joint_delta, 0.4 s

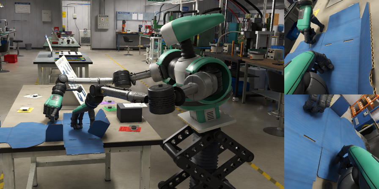R joints 82 28 -55 49 94 -69 -69, 699 -178 -2, 15 3 -99, 26 96 7, 29, tips 16 17 107, 16 78 107, 6 44 74, -10 40 66, -21 39 60. L joints 95 35 -88 96 78 -50 7, 564 0 17, 1 0 -100, -57 82 -1, 63, tips 14 -6 123, 21 -83 125, 4 -84 125, -13 -86 122, -27 -88 109. Torso joints 156. Base. Camera 706 1524 494, -25 -95 -20, -97 25 3

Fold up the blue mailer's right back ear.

R502489498495496503506499t500500500i500499500m500500500r500500500l500500500 L485498490491492512495498t501497500i500498500m500499501r500500500l500499500 T499 B500500500
